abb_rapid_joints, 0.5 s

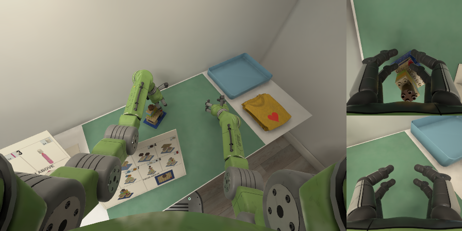R joints 10 -18 53 39 41 -27 56, 636 -245 80, 82 8 -57, 9 -100 0, 43, tips 19 -29 146, 18 29 146, -18 29 146, -18 -29 147. L joints -6 28 12 52 45 -98 61, 626 70 95, 13 -27 -95, -90 -43 0, 26, tips 18 21 147, 18 -21 147, -18 -21 146, -18 21 146. Torso joints 798. Base. Head 0 60. Camera 97 -2 866, 50 0 -87, 0 -100 0
T_ROB_R: MoveAbsJ [10.5,-17.9,52.9,38.7,40.9,-27.0,56.1], vmax, fine, tool0;
T_ROB_R: g_MoveTo 42.6;
T_ROB_R: Set_thumb [18.5,-29.3,146.2];
T_ROB_R: Set_index [18.4,29.3,146.4];
T_ROB_R: Set_middle [-18.4,29.1,146.4];
T_ROB_R: Set_ring [-18.4,-29.5,147.1];
T_ROB_L: MoveAbsJ [-6.4,27.6,11.7,51.7,45.3,-98.5,61.0], vmax, fine, tool0;
T_ROB_L: g_MoveTo 26.4;
T_ROB_L: Set_thumb [18.4,20.9,146.9];
T_ROB_L: Set_index [18.4,-21.4,146.7];
T_ROB_L: Set_middle [-18.4,-21.2,146.1];
T_ROB_L: Set_ring [-18.4,20.7,146.2];
Set_torso [797.8];
Set_base [0.0,0.0,0.0];
Set_head [0.1,60.0];

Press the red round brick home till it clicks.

T_ROB_R: MoveAbsJ [10.6,-18.5,53.2,39.1,41.0,-27.1,56.1], vmax, fine, tool0;
T_ROB_R: g_MoveTo 42.8;
T_ROB_R: Set_index [18.4,29.8,146.3];
T_ROB_R: Set_middle [-18.4,29.0,146.5];
T_ROB_L: MoveAbsJ [-8.2,24.2,15.6,55.5,47.0,-103.1,65.7], vmax, fine, tool0;
T_ROB_L: g_MoveTo 26.2;
T_ROB_L: Set_thumb [18.4,21.0,146.9];
T_ROB_L: Set_index [18.4,-21.1,146.7];
T_ROB_L: Set_middle [-18.4,-21.4,146.2];
T_ROB_L: Set_ring [-18.4,22.8,148.4];
Set_base [0.0,-0.1,0.0];
